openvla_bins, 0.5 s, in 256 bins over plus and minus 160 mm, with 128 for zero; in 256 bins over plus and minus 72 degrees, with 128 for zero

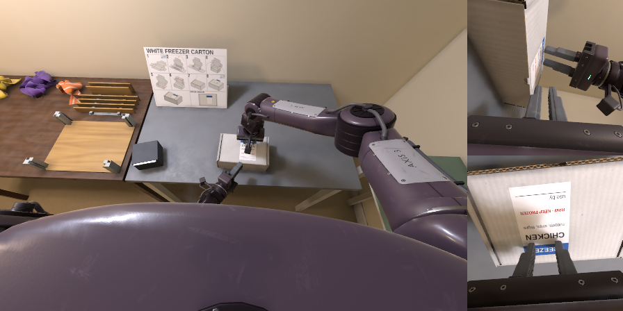R 72 -65 826, 2 26 97, -100 -8 4, 30. L 26 46 756, 57 -67 48, 2 -57 -82, 10. Base. Camera 808, 0 -45 -89

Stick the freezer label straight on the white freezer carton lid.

126 150 128 128 128 128 70 103 152 94 128 128 128 23 128 128 128
